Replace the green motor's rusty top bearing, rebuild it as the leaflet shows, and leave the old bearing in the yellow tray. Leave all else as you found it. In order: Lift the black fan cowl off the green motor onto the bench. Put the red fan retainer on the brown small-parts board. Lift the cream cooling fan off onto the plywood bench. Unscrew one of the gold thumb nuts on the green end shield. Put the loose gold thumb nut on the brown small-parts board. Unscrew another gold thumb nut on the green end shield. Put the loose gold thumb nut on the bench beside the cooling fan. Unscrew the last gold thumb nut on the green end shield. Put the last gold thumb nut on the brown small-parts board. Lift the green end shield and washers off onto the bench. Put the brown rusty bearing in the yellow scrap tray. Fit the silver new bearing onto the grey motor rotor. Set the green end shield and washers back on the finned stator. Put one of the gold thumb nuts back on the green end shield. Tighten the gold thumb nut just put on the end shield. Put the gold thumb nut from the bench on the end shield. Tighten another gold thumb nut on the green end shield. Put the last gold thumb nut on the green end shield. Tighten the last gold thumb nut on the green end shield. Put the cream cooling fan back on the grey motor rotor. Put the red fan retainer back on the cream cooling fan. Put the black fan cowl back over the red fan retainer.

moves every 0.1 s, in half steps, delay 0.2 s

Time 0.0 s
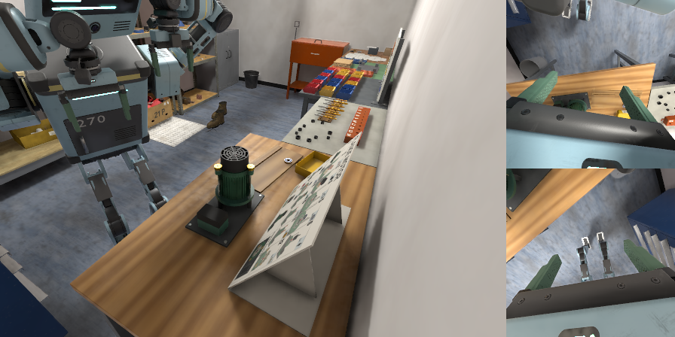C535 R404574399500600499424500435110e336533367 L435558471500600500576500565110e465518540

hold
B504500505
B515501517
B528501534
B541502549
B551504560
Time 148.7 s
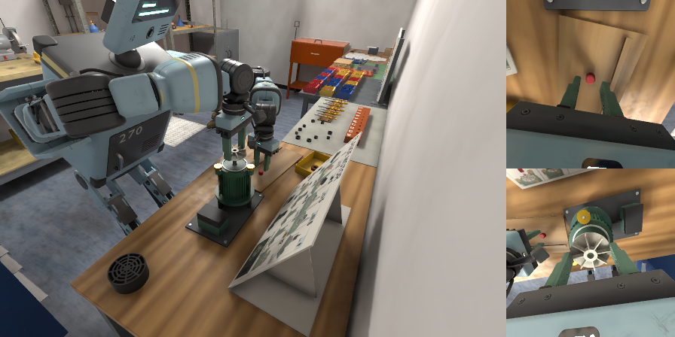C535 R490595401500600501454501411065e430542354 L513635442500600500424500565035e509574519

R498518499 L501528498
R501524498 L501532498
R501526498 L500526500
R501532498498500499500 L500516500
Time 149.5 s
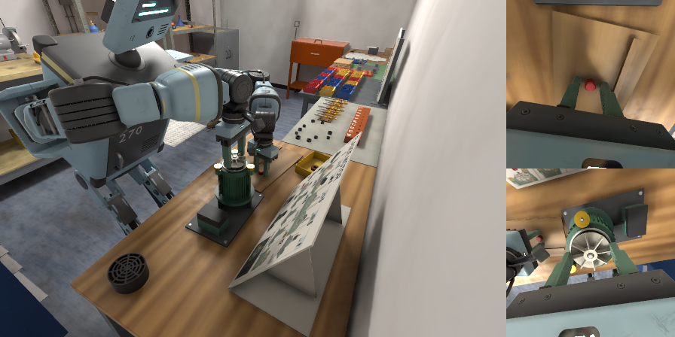C535 R489602401500600500454501411065e430545353 L513642442500600500424500565035e509578519

R501536498
R501538498
hold
R501526498
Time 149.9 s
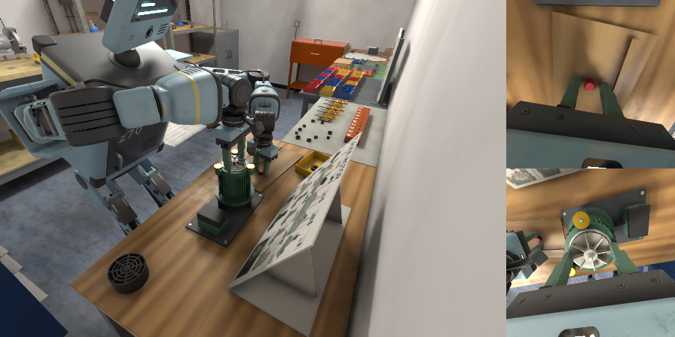C535 R489604402501600500454501411065e430546353 L513641442500600500424500565035e509577519

R501514498
R501506498e502494505
R501498498
hold
hold
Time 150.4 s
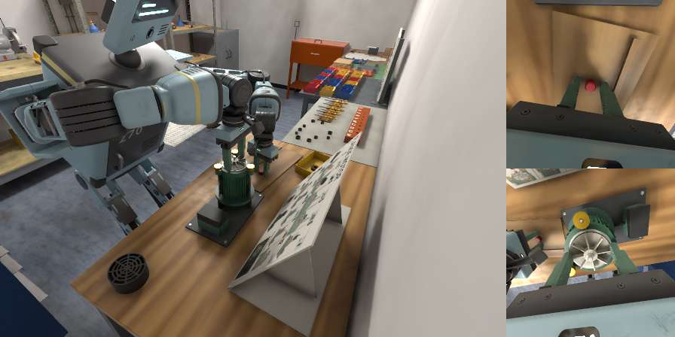C535 R489604401501600501454501411065e430545353 L513642442500600500424500565035e509578519

R501498498497500501521 L500500500498500499472
hold
R500498500
hold
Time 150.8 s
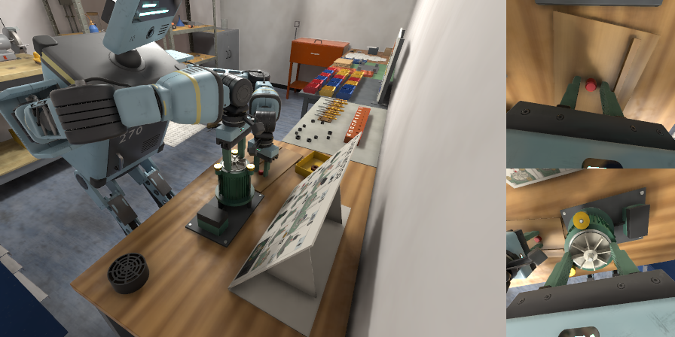C535 R490603401500600500454500411072e430545353 L513641442500600500424500565029e509578519

hold
hold
R500490500 L500494500
R500474500 L500480500
R495454496 L500454500500504500500
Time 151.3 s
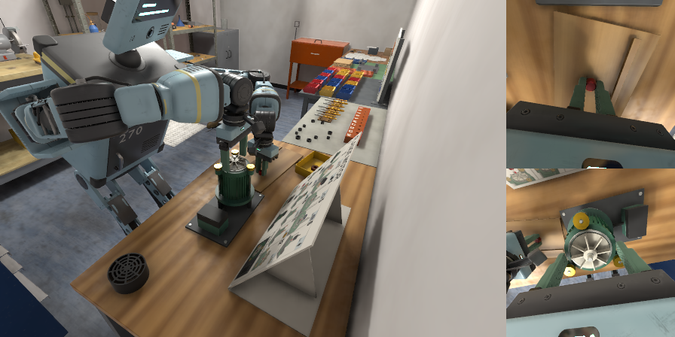C535 R490603401500600499454499411086e430545353 L513641442500600500424500565017e509578519

R488440488 L500426500500508500500
R469446465 L500402500502522501500
R445472438 L500386500502542501500e499444497
R428492418 L499380497500554500500e497440497
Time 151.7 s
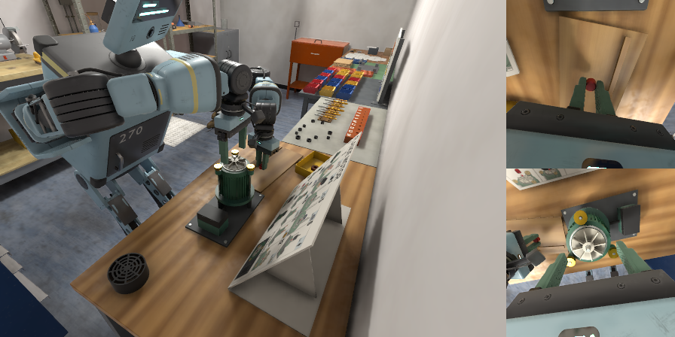C535 R488594400500600499454499411086e428541353 L513632442500600499426501567017e509573520

R419498408e412502420 L498378495500560500500
R416500405e402506423 L488384482500562500500
R415500406e398510432 L475400457500562500500
R414502404e395518439 L460430429501564498500
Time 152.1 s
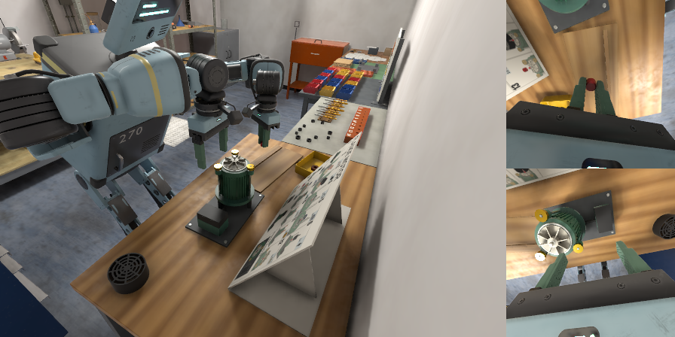C535 R474590384500600499454500411086e413540338 L513606442500600500456500590017e508561519

R416500405e394524447 L448460407501562498500
R416504405e393530456 L441482397500562500500
R417512407e392536464 L438496394500562500500
R420530411e395544472 L442506400498556499500
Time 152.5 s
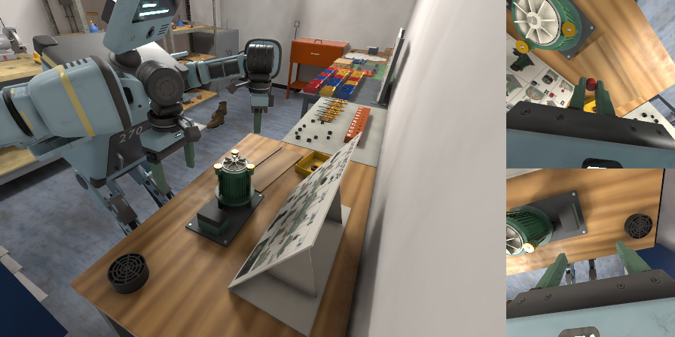C535 R455590363500600500454500411086e390543324 L505589428500600500502500600017e507553503

R425552415e401554478 L451514415498544499500
R435574428e413558486 L465522442497528501500
R449596444e431554493 L484530472500512500500
R468610463e450548496 L497526492500504500500
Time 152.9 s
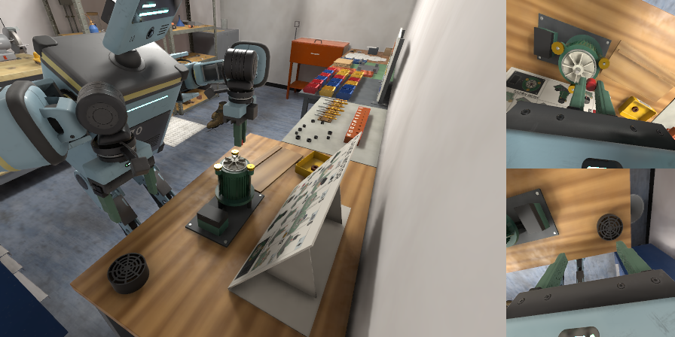C535 R438597344500600500454500411086e367553318 L492590407500600500542500591017e502552481

R483616478500502500500e470536499
R492602488 L502502501
R498576495
R500546500
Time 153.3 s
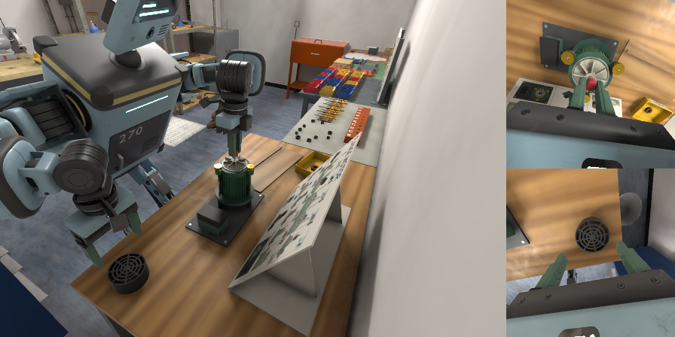C535 R429620335500600500454500411086e355564317 L490595403500600500548500588017e501555478

R500518500498500499500
hold
hold
hold
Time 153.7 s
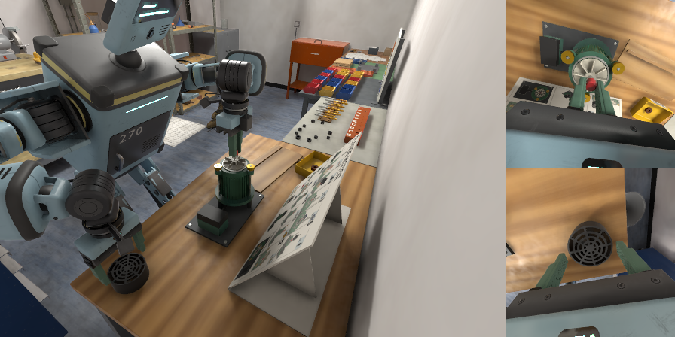C535 R429631335500600500453500412086e355567316 L490595403500600500548500588017e501555478

hold
R502500501500500500517
hold
R500500500
hold
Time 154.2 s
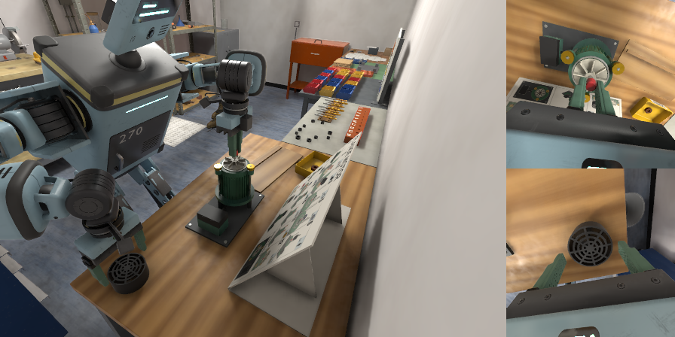C535 R429631335500600500453500412099e355567316 L490595403500600500548500588017e501555478

R500510500 L500504500
R502526501 L500512500
R502536501 L500520500
R500536500 L500524500
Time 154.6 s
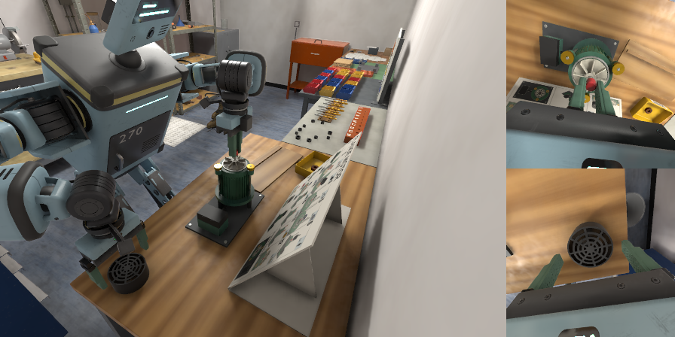C535 R429633335500600500453500412103e355567316 L490595403500600500548500588017e501555478

R500524500 L500526500
R500510500 L500526500
L500528500
hold
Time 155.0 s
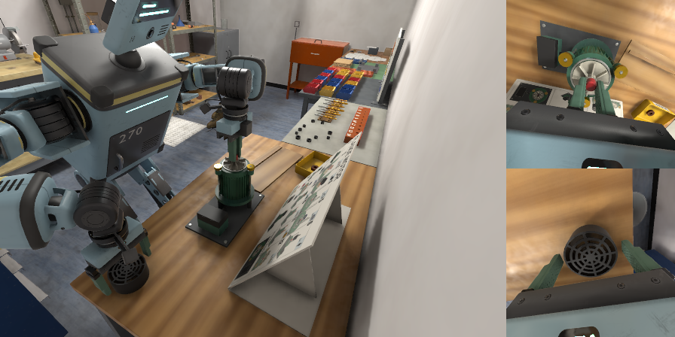C535 R429639335500600500453500412103e357569316 L490599403500600500547500588017e502557478

L502526501502500501500
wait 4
R505502498
hold
hold
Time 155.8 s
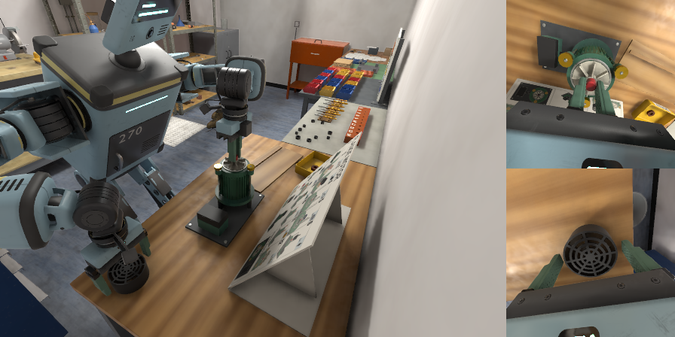C535 R429639335500600500453500412103e357569316 L490599403500600499547501588017e502557478

hold
L502516501
L502508501
L502502501
L502498501
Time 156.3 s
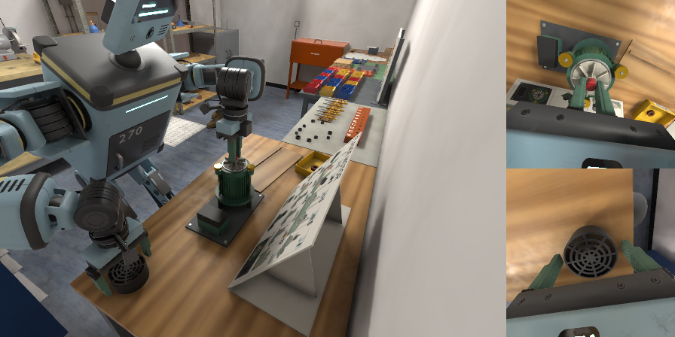C535 R429639335500600500453500412103e357569316 L490599403500600499547500588017e502557478

hold
hold
R500500500502500501472 L502496501500500500531
hold
R500500500500500500500
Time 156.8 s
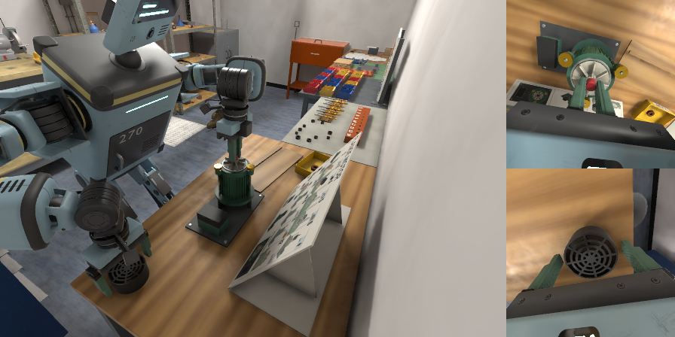C535 R430639334500600500453500411103e357569316 L490599403500600500547500588017e502557478

hold
hold
hold
R500492500 L498492499
R500478500500500500490 L498476499
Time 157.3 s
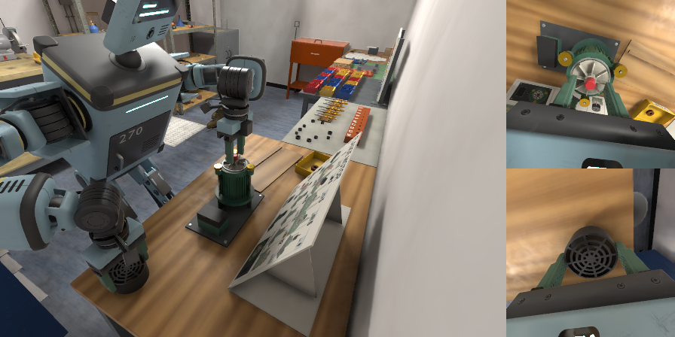C535 R430639334500600500453500412082e357569316 L490598403500600500547500588048e502557478

R499452502 L503460508
R499422502 L512452524
R501396503e497470503 L522458550e510466550
R502380505e503462503 L534474579e519468586
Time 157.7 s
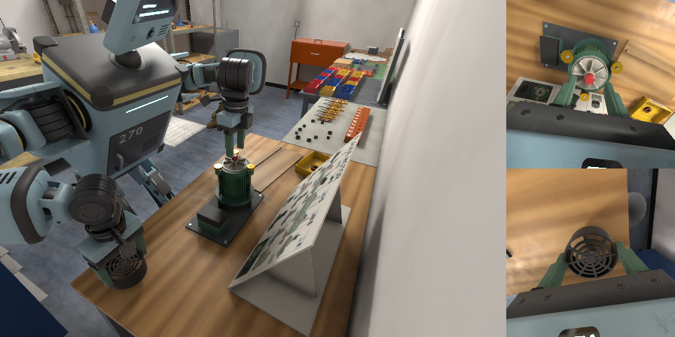C535 R429631334500600500453500412082e356568316 L491592404500600500547500588048e501555478

R508376512e516458502 L543488600e521484600
R519378523e533456503 L548492609500500500500
R534388538e556448506 L548492609
R551402556e572440510 L546492608
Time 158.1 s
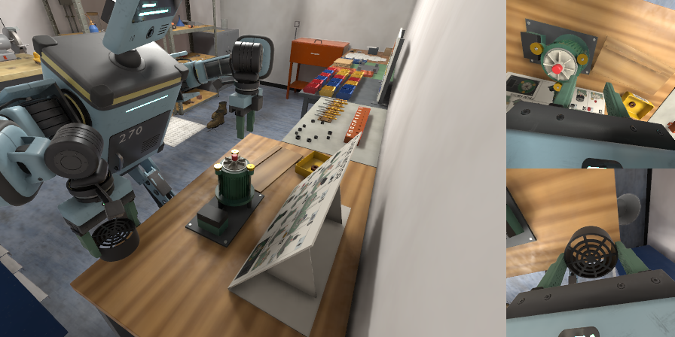C535 R431606336500600500453500412082e356560317 L498587422500600500547500588048e505549494

R565422572e588440517 L547494606
R575448585e599446524 L546492603e488494597
R581472592e604454530 L540494590e482492586
R585488594e604466537 L529494566501500498500
